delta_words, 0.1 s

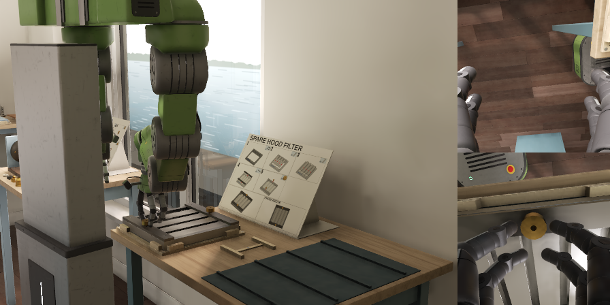R -241 565 1738, 0 100 0, -53 0 85, 36, tips 19 -26 147, 18 26 147, -18 17 144, -18 -15 144. L -464 478 1958, 0 100 0, 47 0 -88, 126, tips 18 74 147, 18 -74 147, -18 -74 147, -18 74 147. Base. Camera 626, 0 20 98, 100 0 0

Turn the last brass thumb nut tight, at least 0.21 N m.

R left 7 away 7 ccw 29 close 1t500499500i500500500m500507502r500491502 L right 0 B500500500
